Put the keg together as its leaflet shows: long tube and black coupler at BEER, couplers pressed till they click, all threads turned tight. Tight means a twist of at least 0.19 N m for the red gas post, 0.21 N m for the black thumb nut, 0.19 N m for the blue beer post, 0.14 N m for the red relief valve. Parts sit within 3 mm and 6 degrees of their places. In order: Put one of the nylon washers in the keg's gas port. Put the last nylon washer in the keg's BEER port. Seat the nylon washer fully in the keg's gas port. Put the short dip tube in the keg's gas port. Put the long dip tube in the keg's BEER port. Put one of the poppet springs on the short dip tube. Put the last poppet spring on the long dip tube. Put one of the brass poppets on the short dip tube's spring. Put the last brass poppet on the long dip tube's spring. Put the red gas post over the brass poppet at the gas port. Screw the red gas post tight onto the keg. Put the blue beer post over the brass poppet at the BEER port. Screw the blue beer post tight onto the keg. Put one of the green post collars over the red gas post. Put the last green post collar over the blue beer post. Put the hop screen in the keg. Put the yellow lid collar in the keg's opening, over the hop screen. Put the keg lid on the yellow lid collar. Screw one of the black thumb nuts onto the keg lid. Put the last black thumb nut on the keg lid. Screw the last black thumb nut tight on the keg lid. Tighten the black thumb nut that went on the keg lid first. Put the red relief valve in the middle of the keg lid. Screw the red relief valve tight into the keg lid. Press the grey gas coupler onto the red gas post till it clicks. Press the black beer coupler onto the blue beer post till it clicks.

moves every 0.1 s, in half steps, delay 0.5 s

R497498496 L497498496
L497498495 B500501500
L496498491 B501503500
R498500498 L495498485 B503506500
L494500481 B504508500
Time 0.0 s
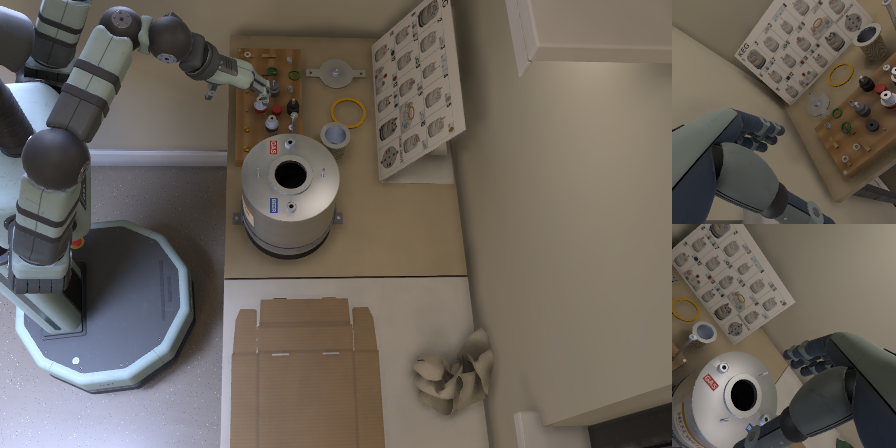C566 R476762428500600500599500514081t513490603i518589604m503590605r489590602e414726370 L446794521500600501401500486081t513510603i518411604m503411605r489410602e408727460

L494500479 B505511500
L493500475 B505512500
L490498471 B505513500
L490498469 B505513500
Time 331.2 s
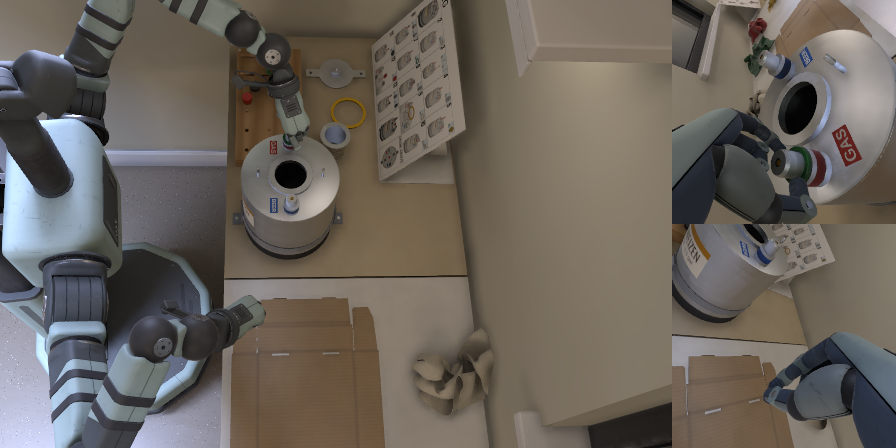C566 R482804333500600500574500567000t513537604i514546605m505537557r492535550e429775267 L504811437513599504461501592018t514482591i514442592m505462553r491464547e425739479

L498492502
Lt501500499
hold
L497500505
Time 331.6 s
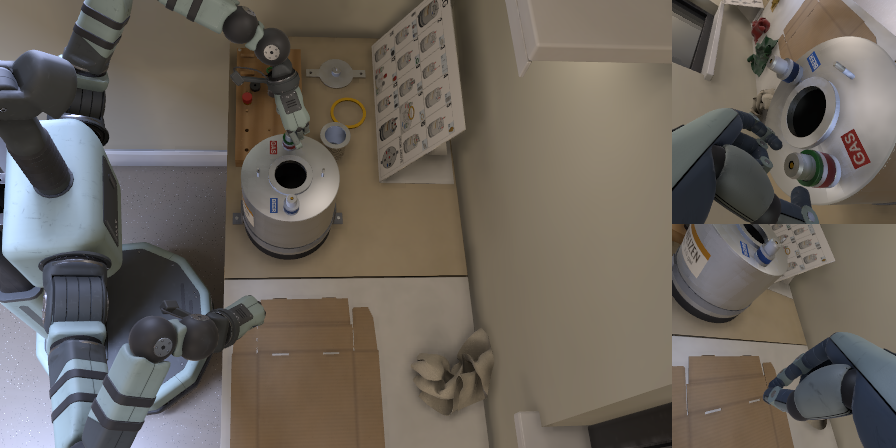C566 R482804333500600500574500567000t513537604i514546605m505537557r492535550e429775267 L504807437513599504460501592028t512489591i513433592m505463559r492466553e424738478

L493498526500496500500
L489498553498490500500
L484506579496484501500e467514539
L481516596496478501500e465520546
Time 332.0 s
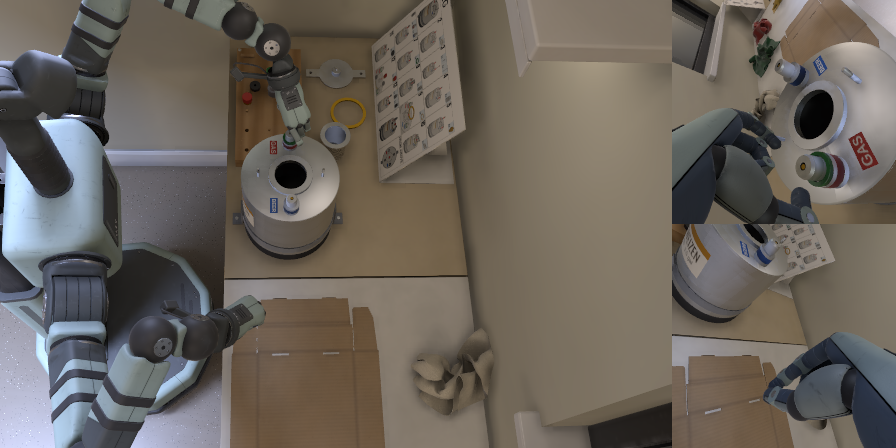C566 R483804333500600500574500567000t513537604i514546605m505537557r492535550e429775267 L504804437513599504460501592028t513489591i513433591m505464562r492466555e423737478

L480528602496474501500
L482540600496474501500
L483550593496472503500
L483558587496470503500
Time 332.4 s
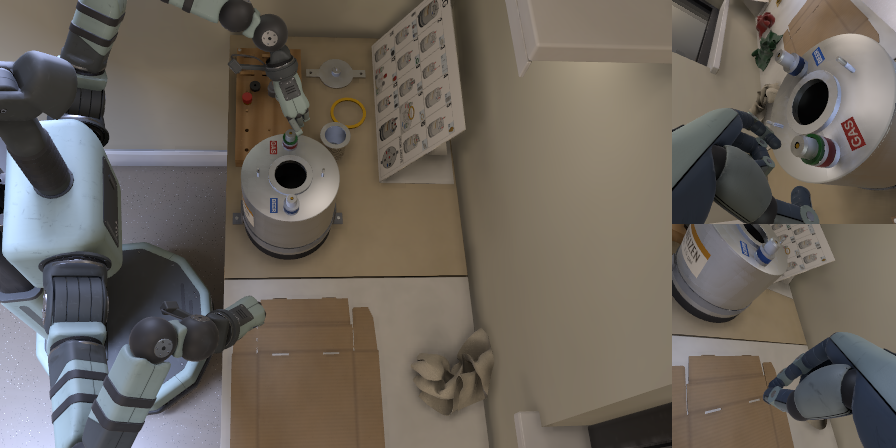C566 R482804332500600500574500567000t513537604i514546605m505537557r492535550e429775267 L502805447512599504454502589028t513489590i513433591m505464562r492466555e418739483

L484564583496470503500
L484566583496470501500
L484568583496470501500
L486570581496470501500
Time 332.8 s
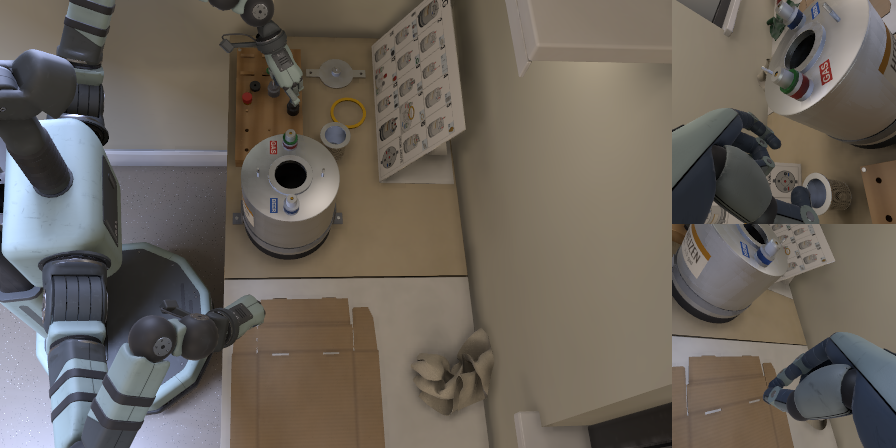C566 R482804333500600500574500567000t513537604i514546605m505537557r492535550e429775267 L498813469510599503437504577028t513489590i513433591m505464562r492466555e411744492

L486570579496470503500
L486570579496470503500e494550530
L486570579496472501500
L488570578496476501500
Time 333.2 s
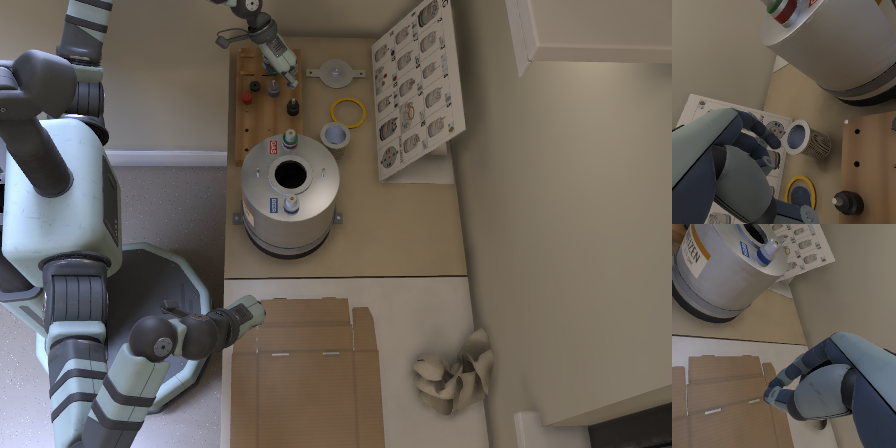C566 R482804333500600500574500567000t513537604i514546605m505537557r492535550e429775267 L495828488508600502421505561028t513489590i513433591m505464562r492466555e408752500

L488566572498480500500
L489562564498482500500
L492552540500488500500
L496540519
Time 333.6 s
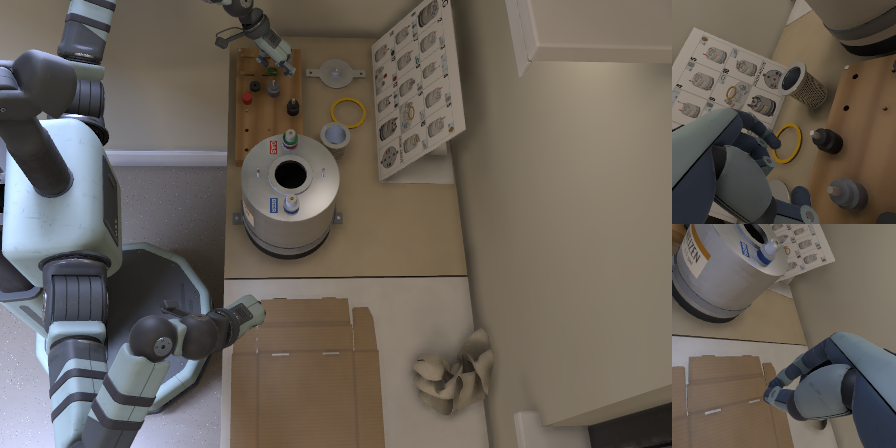C566 R482804333500600500574500567000t513537604i514546605m505537557r492535550e429775267 L491845505506600500409506541028t513489590i513433591m505464562r492466555e406762506

L499520504
hold
L498498498
hold
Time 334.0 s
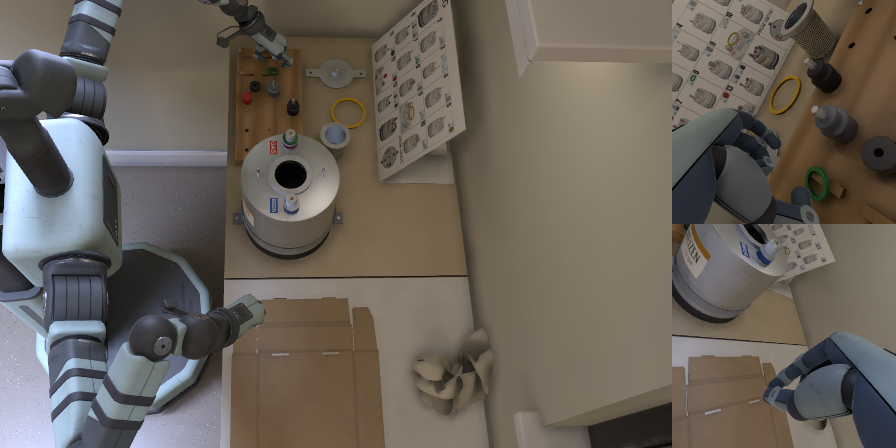C566 R482804333500600500574501567000t513537604i514546605m505537557r492535550e429775267 L489859519505600499405505529028t513489590i513433591m505464562r492466555e408772510

L498498498
hold
hold
hold
hold
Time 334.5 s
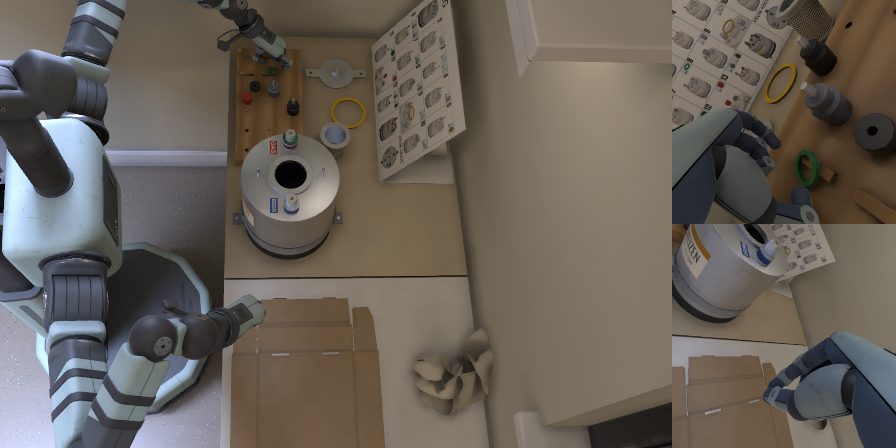C566 R482804333500600500574501567000t513537604i514546605m505537557r492535550e429775267 L489861520505600500405505529028t513489590i513433591m505464562r492466555e409773510

L499498496
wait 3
L500506498
L499516496502500500500
L499520496504502501500
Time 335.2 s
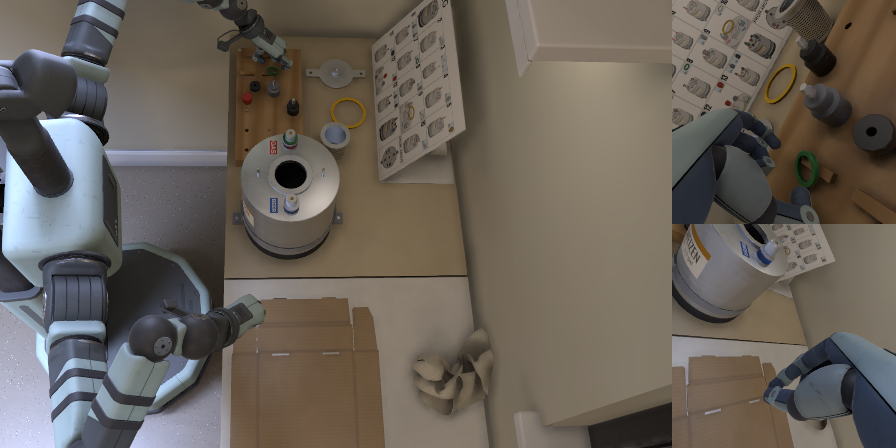C566 R482804333500600500574501567000t513537604i514546605m505537557r492535550e429775267 L489861519505600500405505529028t513489590i513433591m505464562r492466555e409773510

L500516498
L500512498
L498510498
hold
hold
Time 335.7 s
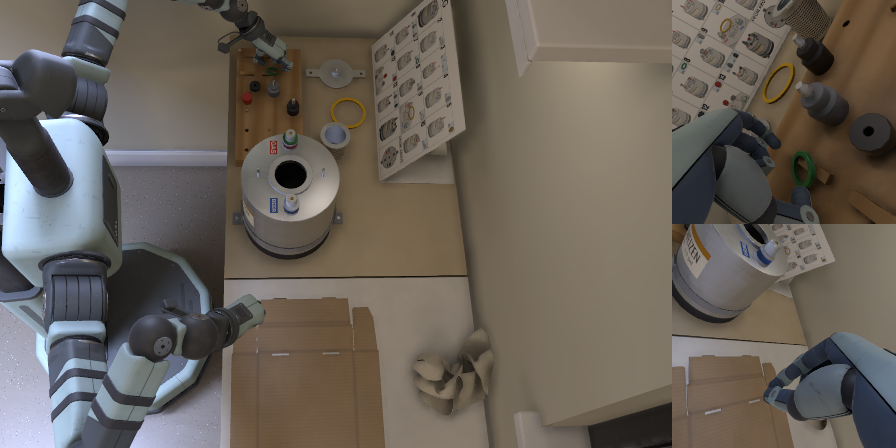C566 R482804333500600500574501567000t513537604i514546605m505537557r492535550e429775267 L489863519505600500405505529028t513489590i513433591m505464562r492466555e410774510

hold
Lt500497500i500503500
Lt501495500i501505500
L498498498500502500500
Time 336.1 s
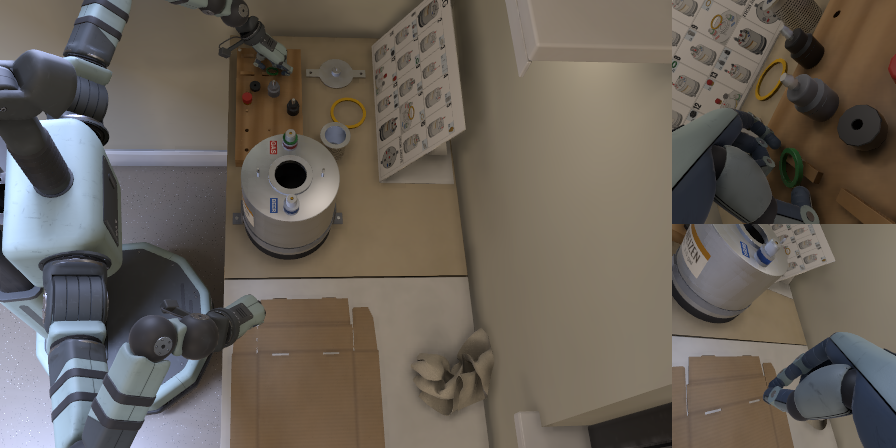C566 R482804333500600500574501567000t513537604i514546605m505537557r492535550e429775267 L489867519505600502405504530028t513489590i513433591m505464562r492466555e411775510

Li501505500
L500498500500502500500t500498500i500505500
L500498500i500505500
L498498498500502500500t500499500i500505500
L498498498t500497500i500502500
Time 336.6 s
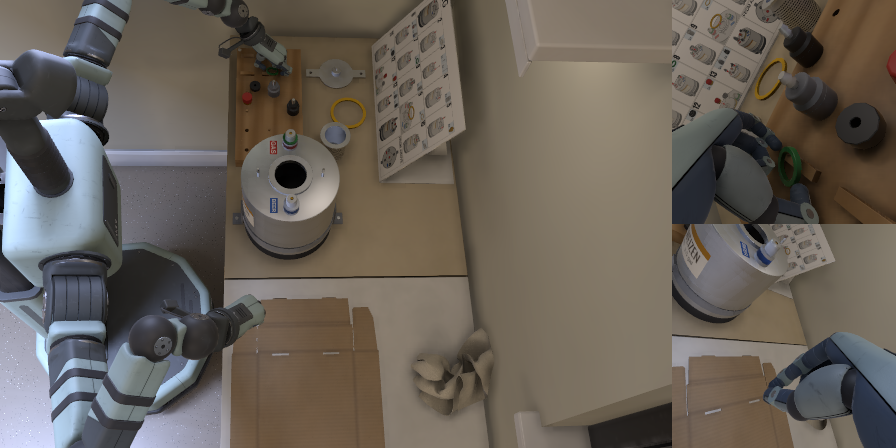C566 R482804333500600500574501567000t513537604i514546605m505537557r492535550e429775267 L489867519505600501405504530023t513486590i513436591m505464562r492466555e411775510

L498498498502502500500t500499500
Lt500496499i501503499m500500498r500500498
Li501504498m500500497
Lt501495499i501506498r500500497
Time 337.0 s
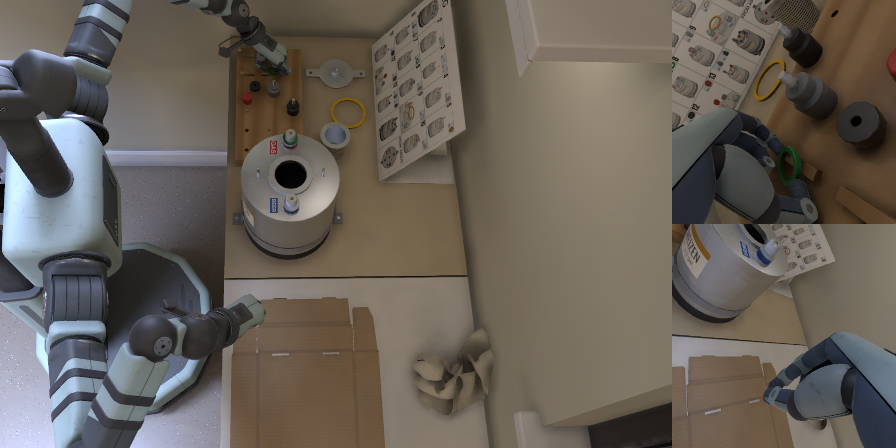C566 R482804333500600500574501567000t513537604i514546605m505537557r492535550e429775267 L489867519505600501405504532018t514483590i514441591m505464562r492466555e412776510

L498496500m500500497
L498486500r500500498
L498474498m500500497r500500498
L500462488r500500498
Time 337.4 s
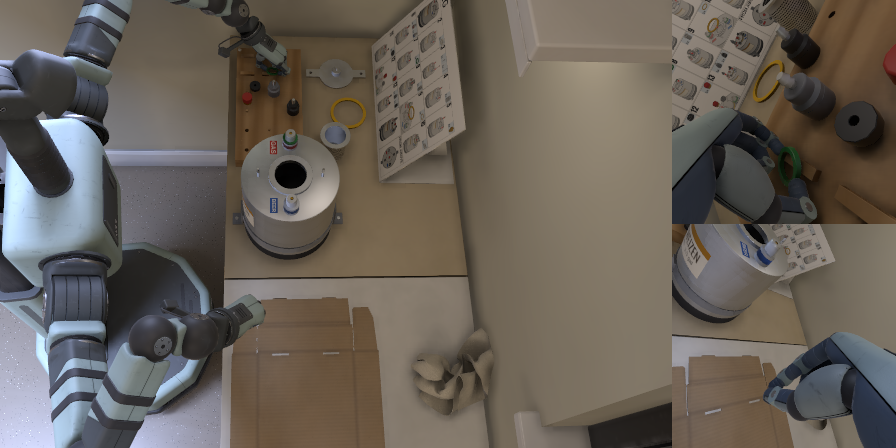C566 R482804333500600500574501567000t513537604i514546605m505537557r492535550e429775267 L489867519505600502406504533016t514482590i514442591m505464560r492466554e412775510

L499454478500502500500
L501448465502504498500m500500498r500500498e482468493
L502444453504508497500e484466491
L504436440505510497500e487460486
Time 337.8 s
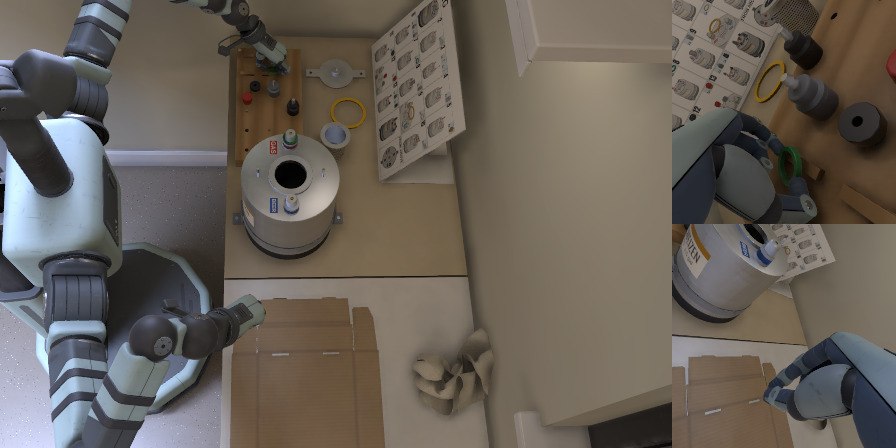C566 R482804333500600500574501567000t513537604i514546605m505537557r492535550e429775267 L489864519505600502406504533016t514481591i514442591m505464557r492466551e411774510

L504432430506512499500t499496498m500499498r500499498
L505426425505512497500
L507424423507514496500
L507422423507516496500
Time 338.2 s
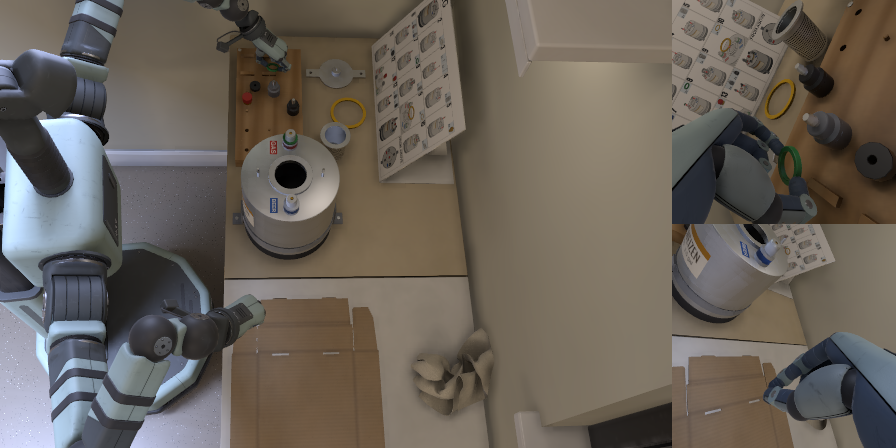C566 R482804333500600500574501567000t513537604i514546605m505537557r492535550e429775267 L490853512506600503407505536016t515481591i514442591m505464555r492466549e407767508

L505424423507516496500r500499500
L505424423507516496500
L507424423507516494500
L508428419507516494500e501464467
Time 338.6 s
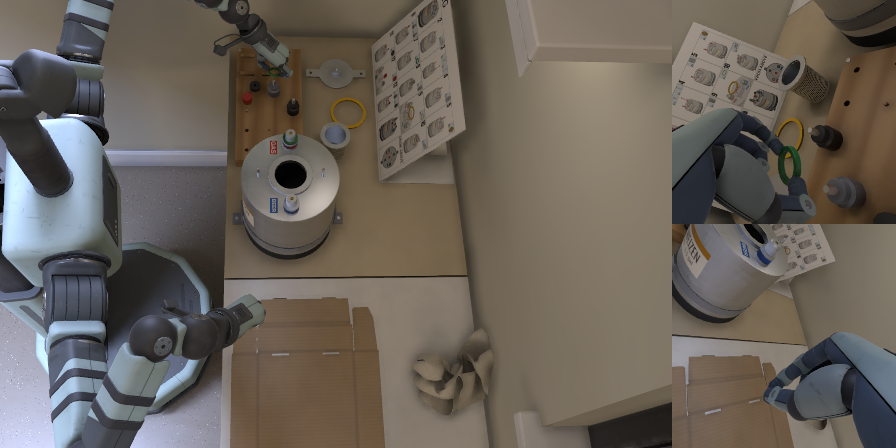C566 R482804333500600500574501567000t513537604i514546605m505537557r492535550e429775267 L492840498509599506410505543016t514481591i514442592m505463553r492465547e405759505

L507432415507518496500
L508440412507518496500
L510448408507516494500
L508456402507516494500
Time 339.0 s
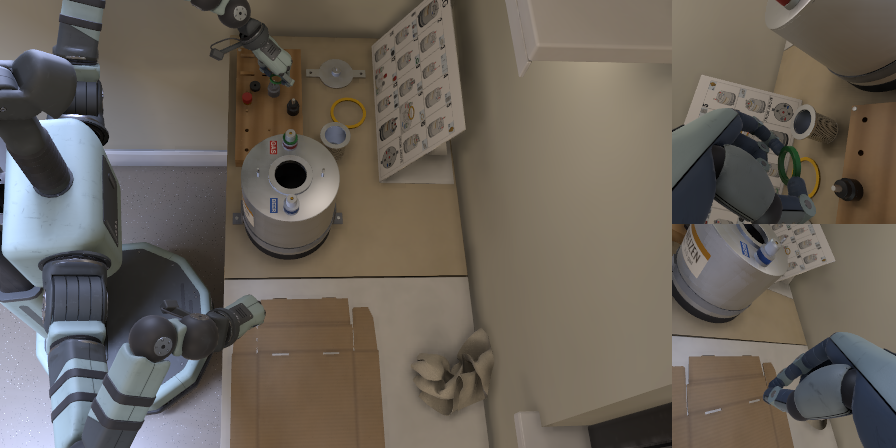C566 R482804333500600500574501567000t513537604i514546605m505537557r492535550e429775267 L494823481513599511416505554016t514481591i514442592m505463553r492465547e404747497

L510464400507518494500
L510474398507516494500
L511484398507516494500
L511490396507516496500
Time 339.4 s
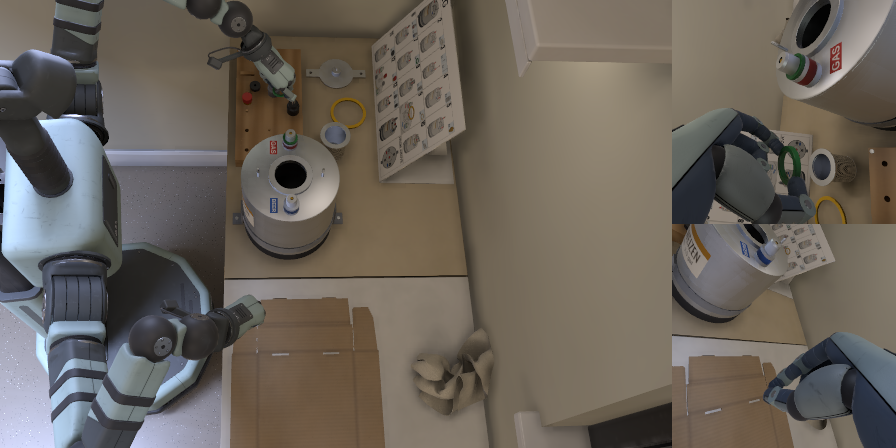C566 R482804333500600500574501567000t513537604i514546605m505537557r492535550e429775267 L497809462518597515424504565016t514481591i514442592m505463553r492464547e405739489

L511496394505514497500
L511498394505514495500
L511500398505514495500
L509504404505512497500
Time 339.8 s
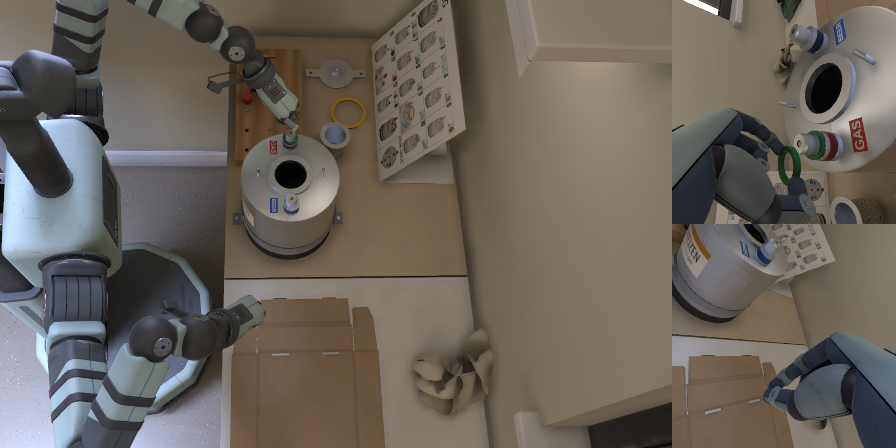C566 R482804333500600500574500567000t513537604i514546605m505537557r492535550e429775267 L500801437525595518434503575016t514481591i514442592m505463553r492464547e412731474

L509506414504510497500
L505516444e531506463
L503522473500502498500e525508483
L498516492e515506493
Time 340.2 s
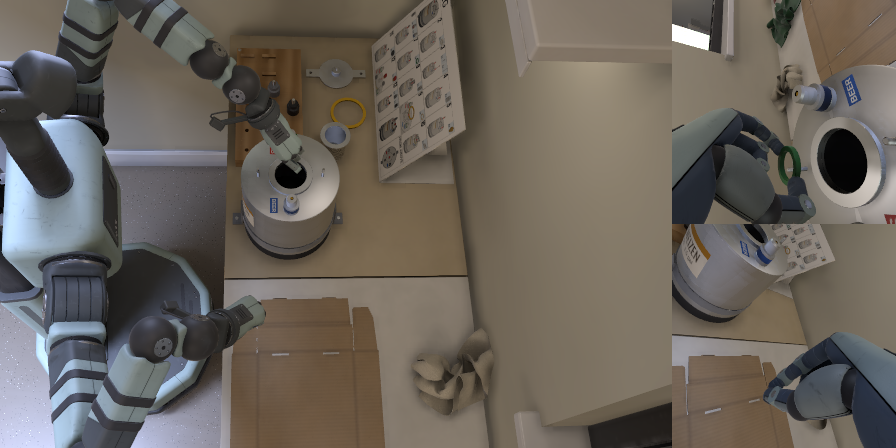C566 R483804332500600500574500567000t513537604i514546605m505537557r492535550e429775267 L503800416529594519442501581016t514481591i514442592m505463553r492464547e418728463

Le505504497
hold
hold
hold
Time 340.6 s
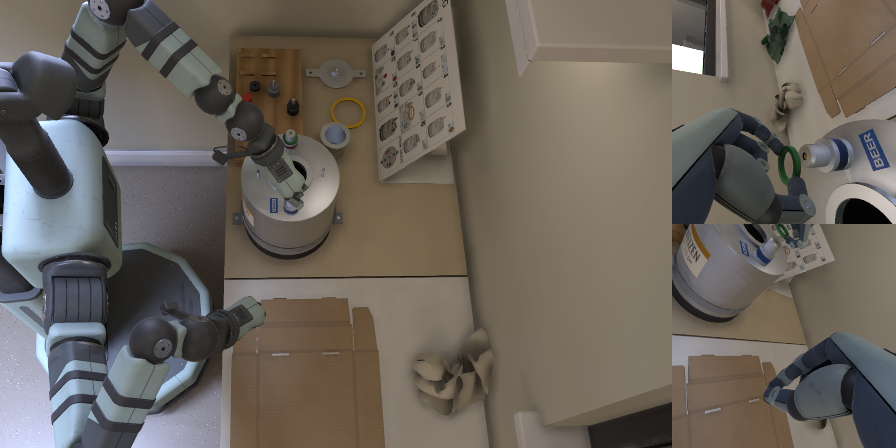C566 R483804332500600500574500567000t513537604i514546605m505537557r492535550e429775267 L506804399531593520447500585016t514481591i514442592m505463553r492464547e426728450

hold
hold
hold
hold
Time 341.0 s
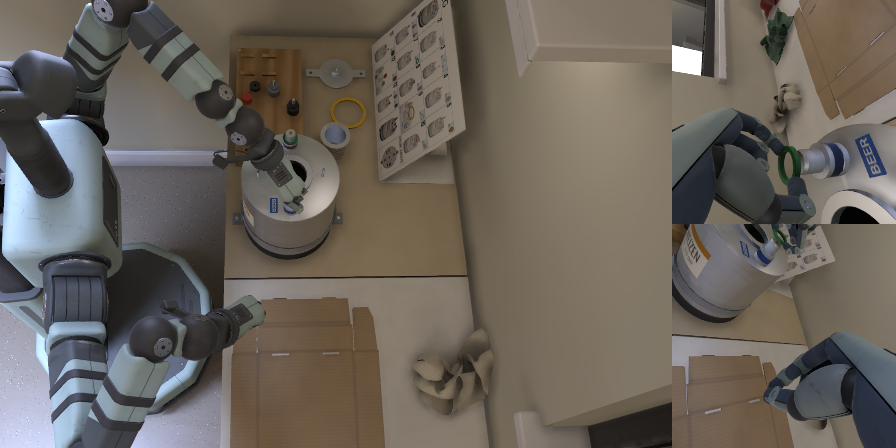C566 R482804333500600500574500567000t513537604i514546605m505537557r492535550e429775267 L505804399531593520447500585016t514481591i514442592m505463553r492464547e427728449

L497500505
hold
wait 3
L498502500498500498500
L498504498497500496500
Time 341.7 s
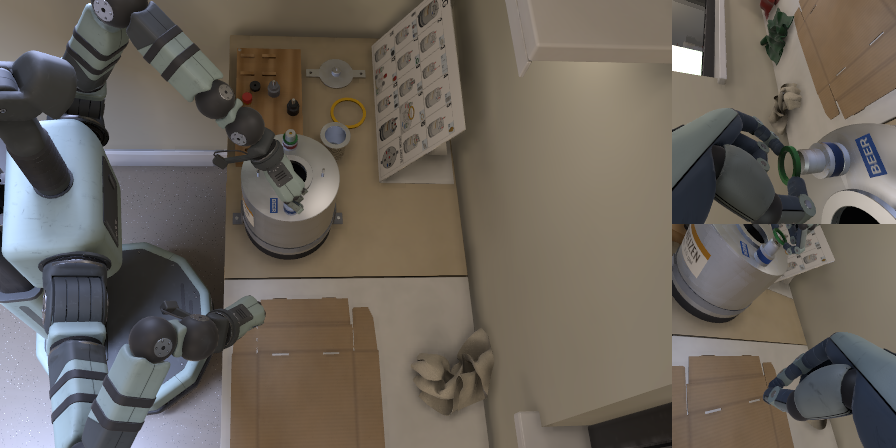C566 R482804332500600500574500567000t513537604i514546605m505537557r492535550e429775267 L505805399531593520447500585016t514481591i514442592m505463553r492464547e427728450

L498504498497500496500
L500504498498500498500
L498504500
L498504500
L498504502
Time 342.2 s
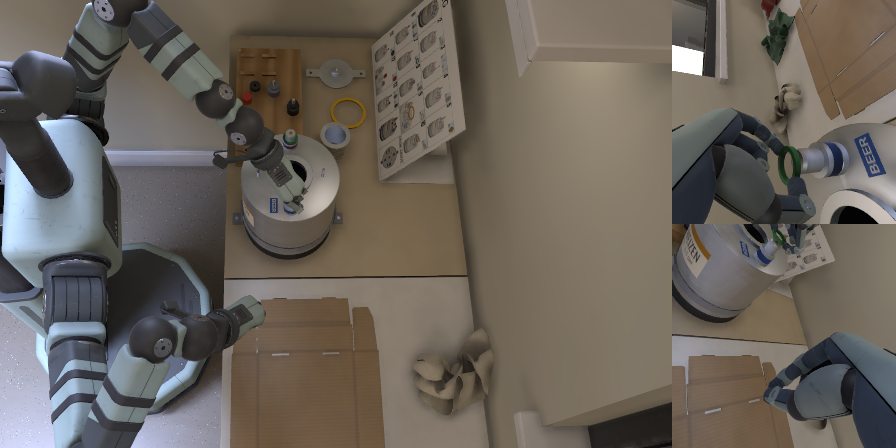C566 R482804332500600500574500567000t513537604i514546605m505537557r492535550e429775267 L506805399532593519447501585016t514481591i514442592m505463553r492464547e427729450

L498504502
L496504503
L496504501
L496506501
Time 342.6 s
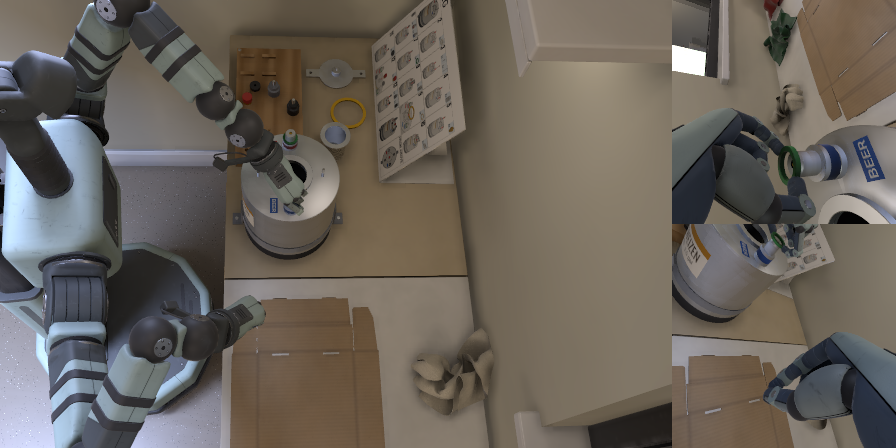C566 R483804332500600500574500567000t513537604i514546605m505537557r492535550e429775267 L506806399533593518447503585016t514481591i514442592m505463553r492464547e428729450

L498510500
L498512502
L498510502
L496508503
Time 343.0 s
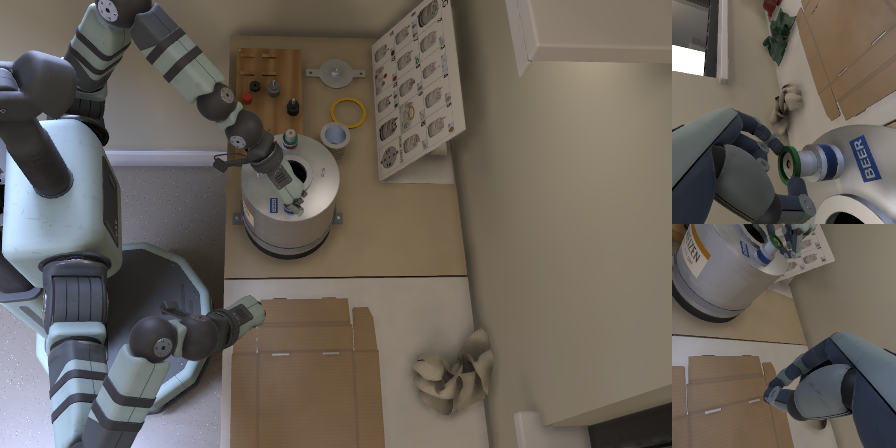C566 R482804332500600500574500567000t513537604i514546605m505537557r492535550e429775267 L506807399533593518447503585016t514481591i514442592m505463553r492464547e428729450

L496506503
L498506502
L498506502
hold
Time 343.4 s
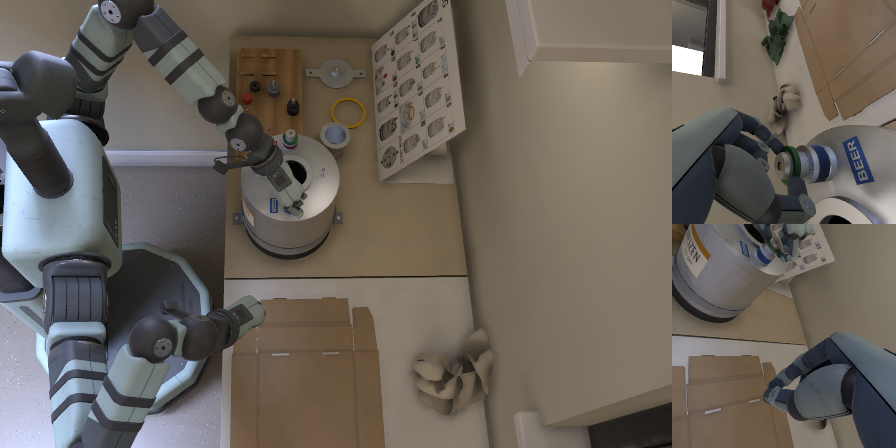C566 R483804332500600500574500567000t513537604i514546605m505537557r492535550e429775267 L506810398533593518447503585016t514481591i514442592m505463553r492464547e429730450

L498498502
hold
hold
hold
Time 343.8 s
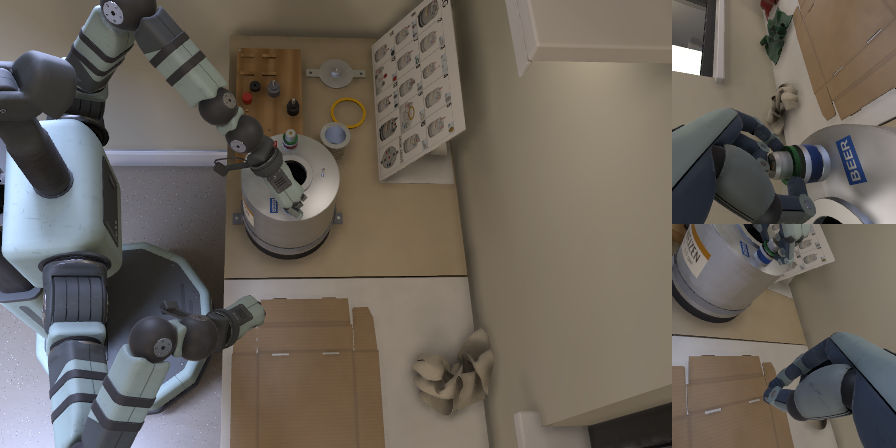C566 R482804332500600500574500567000t513537604i514546605m505537557r492535550e429775267 L506811398533593518447503585016t514481591i514442592m505463552r492464547e430730450

hold
hold
Lt500498499i500504499
L496500501498498498500t500499500i500501500
Lt500501500i500499500
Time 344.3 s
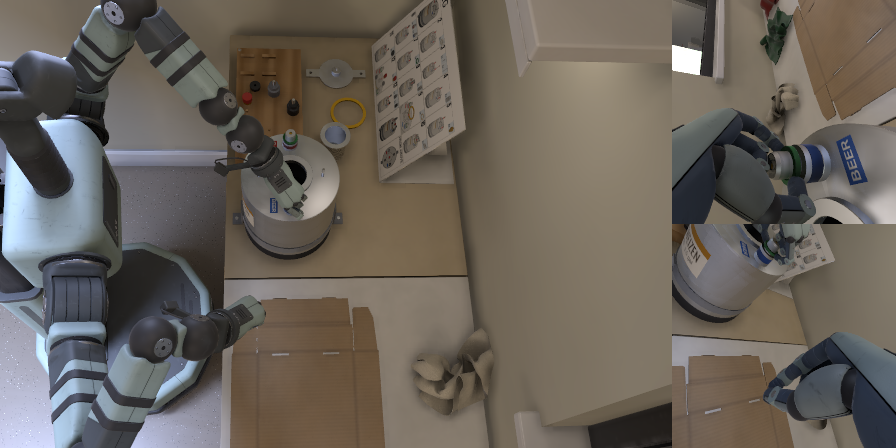C566 R482804332500600500574500567000t513537604i514546605m505537557r492535550e429775267 L506811399533593518447503585016t514481591i514442592m505463553r492464547e430730450

L496498503500498500500
L498498502500498500500t500502500i500499500
hold
L498486500t499505500i499496500
L496474503t498507499i499492499m500501504r500501503
L496466503m500500505r500502505
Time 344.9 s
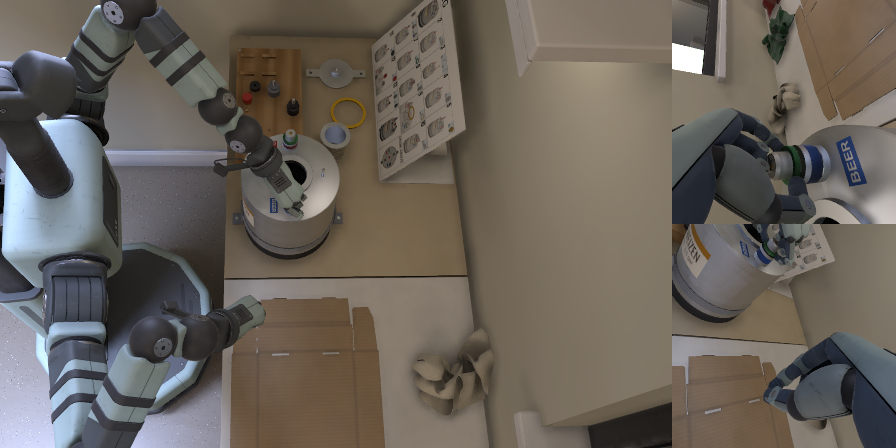C566 R482804333500600500574500567000t513537604i514546605m505537557r492535550e429775267 L506811398533593517446504584017t514481591i514441592m505463553r492464547e430730450

L498468500t500503500m500500505r500502505
L498480500i500499500m500500505r500501505
Lm500500504
Lm500500504
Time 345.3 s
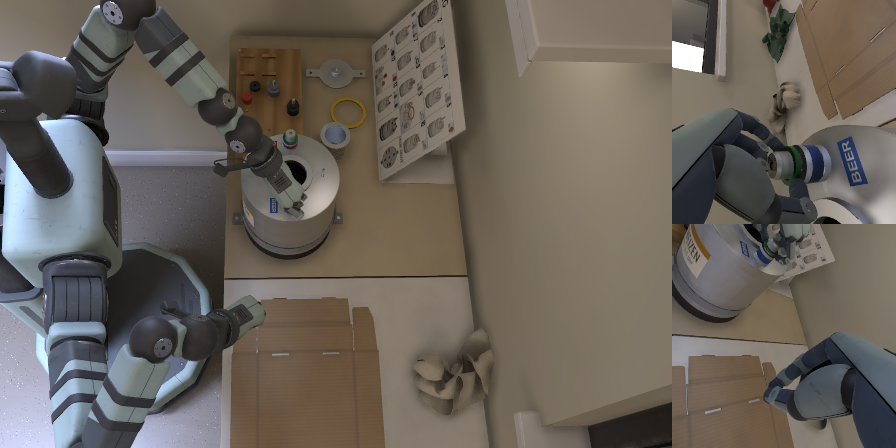C566 R483804332500600500574500567000t513537604i514546605m505537557r492535550e429775267 L506809398533593518445504584022t513485591i514438592m505463553r492464547e428729450

Lm500500502
hold
Lt500501503i499497504r500500501
Lt501507510i499491511
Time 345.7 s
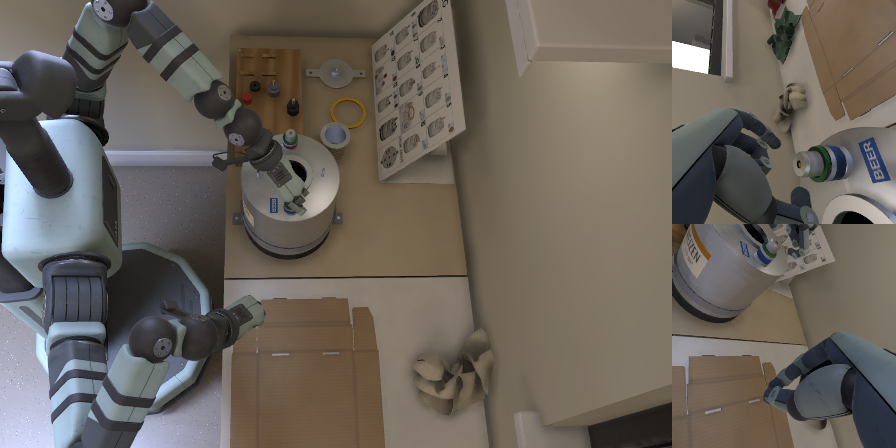C566 R482804332500600500574500567000t513537604i514546605m505537557r492535550e429775267 L506804398533593518445504584029t513489591i513432591m505463559r492467554e426728450

Lt501514512i499484512
Lt500519509i501485508
Li501489502
Lt499508500
hold
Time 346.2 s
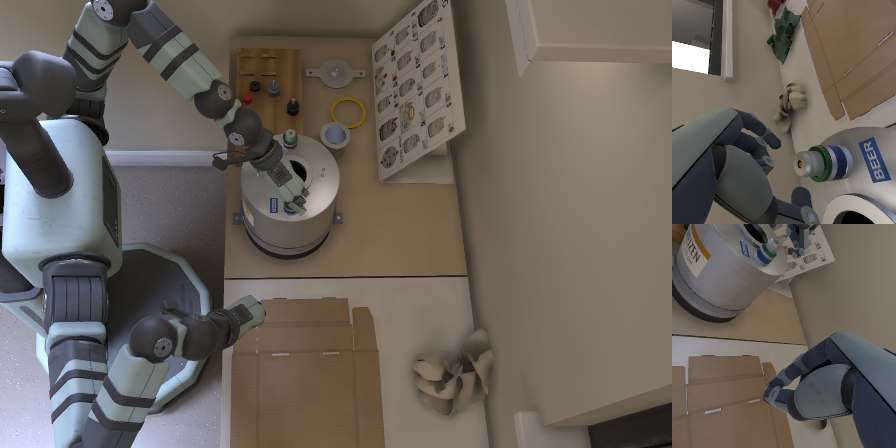C566 R482804333500600500574500567000t513537604i514546605m505537557r492535550e429775267 L506804398533593518445504584029t513489591i513432592m505463562r492467555e426728450

hold
L503478516498498502500
L509460533497500505500
L518460559495500505500
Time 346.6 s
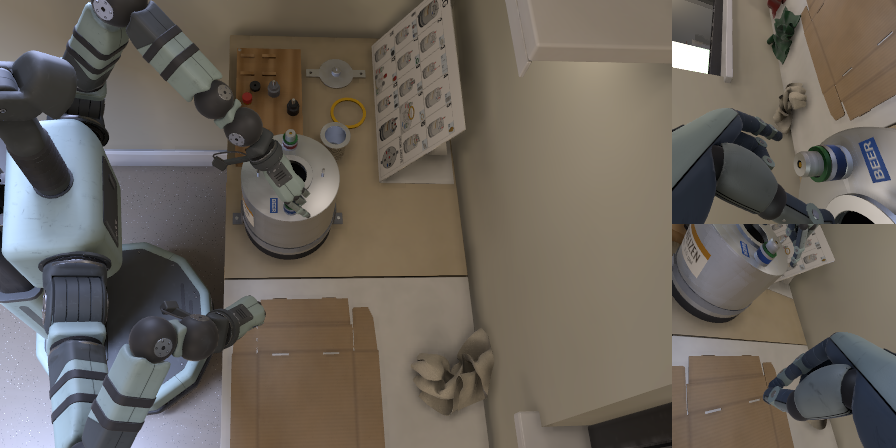C566 R482804332500600500574500567000t513537604i514546605m505537557r492535550e429775267 L506804398533593518445504584059t513509604i513412604m505463562r492467556e426728450

L528472584495500507500
L532490597496500509500
L533504599494502511500
L533518599492502512500
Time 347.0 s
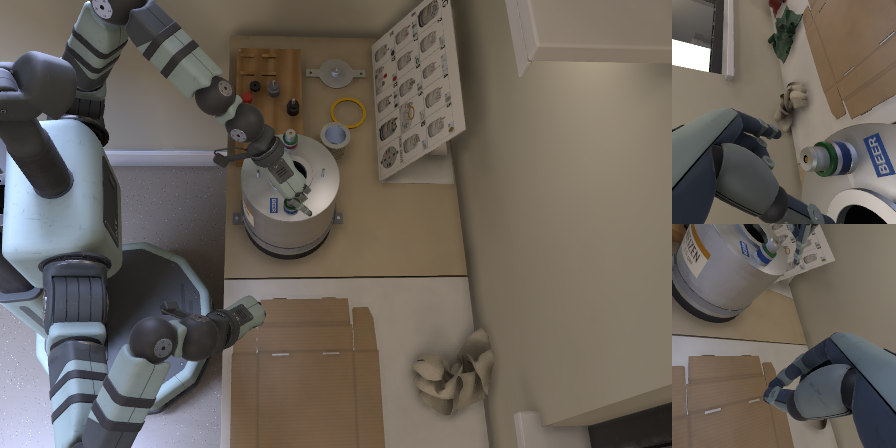C566 R483804332500600500574500567000t513537604i514546605m505537557r492535550e429775267 L507801400532593517445503583061t513510603i513411604m505463562r492467556e426728451

L532532595492502512500
L531546590494500511500
L530556584494500511500
L526564578494502511500
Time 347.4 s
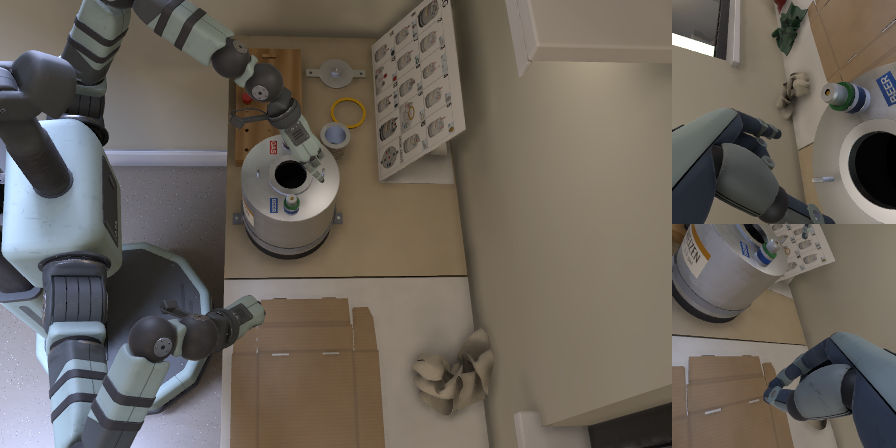C566 R482804333500600500574500567000t513537604i514546605m505537557r492535550e429775267 L513798419526595514445503583061t513510603i513411604m505463562r492467556e425730461

L524570577494502511500
L523574571494500511500
L524580565492500512500
L520586559494500511500
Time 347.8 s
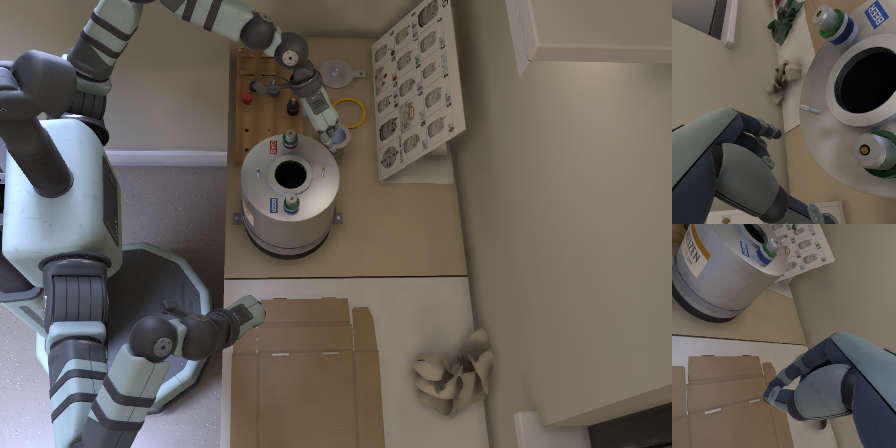C566 R482804333500600500574500567000t513537604i514546605m505537557r492535550e429775267 L520808441516598508446502584061t513510603i513411604m505463562r492467556e433741473

L517588552496500509500
L514586538495500507500
L509580525495500505500
L503564514
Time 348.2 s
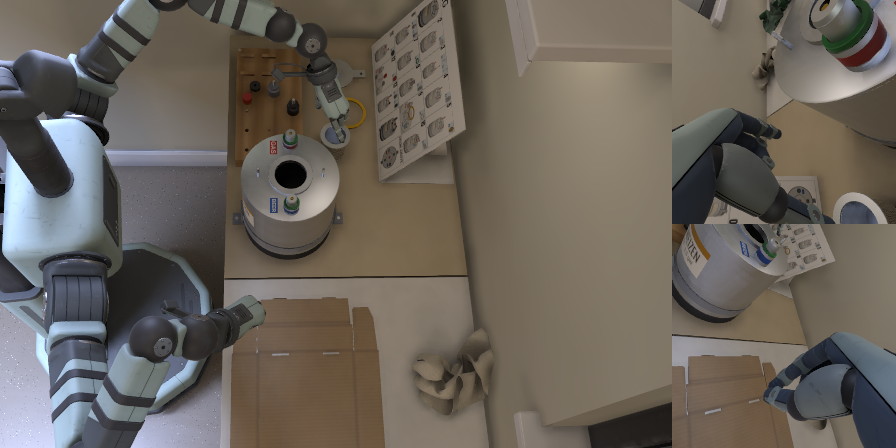C566 R482804333500600500574500567000t513537604i514546605m505537557r492535550e429775267 L525822455508600504446501584061t513510603i513411604m505463562r492467556e440750478

L499546504
L498522500500500500500
hold
hold
